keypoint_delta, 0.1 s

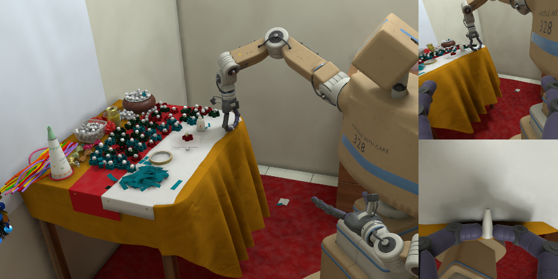R 32 872 1640, 6 100 -3, 52 0 85, 9, tips 0 -14 129, 0 12 129. L 298 739 958, -23 7 97, 97 13 22, 126, tips 0 75 146, 0 -74 147. Camera 869, -4 49 87, 100 8 0

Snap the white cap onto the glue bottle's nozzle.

R500501500506500507497500492t500502500i500497499 L500500500500500500500500500
